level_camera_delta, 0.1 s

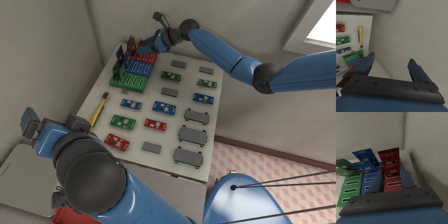R -72 588 696, -79 58 21, 26 0 97, 43. L -210 387 211, -60 48 64, -68 -73 -9, 94. Base. Camera 653, 5 84 54, 100 -6 0

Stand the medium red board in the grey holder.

R500503500500500500515 L500500500 B500500500
